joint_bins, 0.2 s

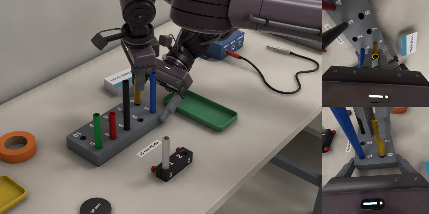R joints 73 -7 -109 40 -15 34 -112, 579 241 23, 0 85 -53, 100 0 0, 100. L joints 104 44 -115 82 -67 14 9, 588 258 99, 12 -13 -98, 86 -49 17, 14. Torso joints 709. Camera -100 997 728, 53 -63 -57, -76 -65 2

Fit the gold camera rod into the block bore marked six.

128 128 128 128 128 128 128 208 126 127 128 126 130 129 128 0 128
